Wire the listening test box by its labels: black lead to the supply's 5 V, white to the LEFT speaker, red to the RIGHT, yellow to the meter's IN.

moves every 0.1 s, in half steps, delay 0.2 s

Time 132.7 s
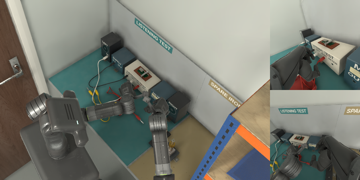C555 R536816445459576549577500564010t518529607i518565608m506543574r490540566l478539560e544814336 L516863498533585540536528411011t517471606i517434608m506457574r490460566l479461559e434839438

R580518421500540500500 L497504463486558502500e419474543
R580520423500540500500 L497506461486558502500e427468544
R578520422500540498500 L499504462486560500500e434462549
R578520422500540498500 L499506462486560502500e442454554
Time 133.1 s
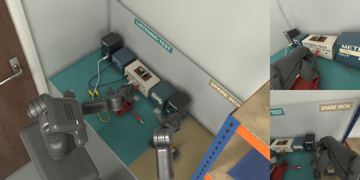C555 R552820430473576559591500541010t518529607i518565608m506543574r490540566l478539560e544817322 L516865490543589517498520402011t517471606i517435608m506457574r490460566l478461560e418836445

R580520423500540500500 L501506464486558502500e453448560
R575518428500538500500 L501506464486558502500
R568518437498534500500 L503506464486558502500
R556514447500528500500 L503506466486556502500
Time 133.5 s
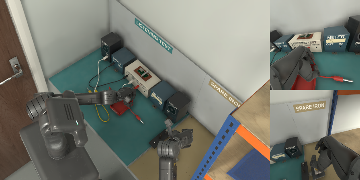C555 R569824416490576564599500515010t518529607i518565608m506543574r490540566l478539560e543820310 L516866482543590491460511409011t517471606i517435608m506457574r490460566l478461560e407828455

R544510460500522500500 L502506470488548500500
R529508470500516500500 L501504476490540501500
R514502484 L501504482492532501500
L502500488496522501500
